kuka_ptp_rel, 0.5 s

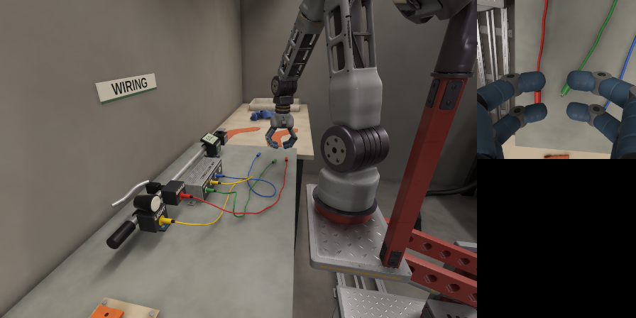R joints 56 11 136 2 34 -66, 496 -295 93, 1 1 -100, 99 16 1, 19, tips 18 -17 131, 18 18 130, -18 18 131, -18 -18 131. Torso joints 387. Base. Camera 452 629 469, 22 -88 -42, -97 -22 -3

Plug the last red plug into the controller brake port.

PTP_REL {A1 5.58, A2 2.43, A3 -3.71, A4 -0.34, A5 1.36, A6 0.24}
GRIP(19.0)
